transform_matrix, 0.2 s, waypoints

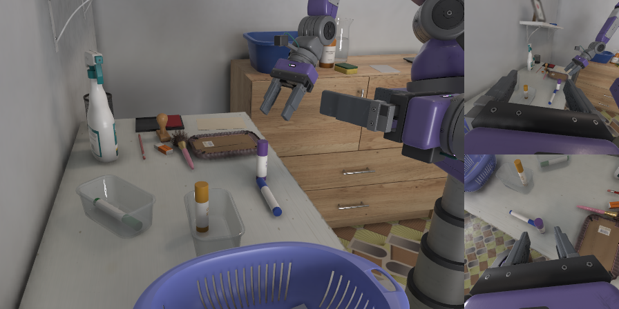R 409 -181 153, 54 40 -74, 60 -80 0, 50. L 440 233 306, 40 -91 -7, -91 -39 -12, 94. Camera 701 691 463, -19 -89 -42, -98 21 1
right matrix: 0.590 0.598 0.543 0.409 0.442 -0.802 0.403 -0.181 0.676 0.003 -0.737 0.153; gripper: 0.050
left matrix: -0.079 -0.911 0.404 0.440 -0.112 -0.395 -0.912 0.233 0.991 -0.117 -0.070 0.306; gripper: 0.094

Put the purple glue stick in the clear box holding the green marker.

right matrix: 0.645 0.569 0.510 0.414 0.443 -0.822 0.358 -0.169 0.623 -0.005 -0.782 0.138
left matrix: -0.079 -0.911 0.404 0.440 -0.111 -0.394 -0.912 0.233 0.991 -0.117 -0.070 0.306
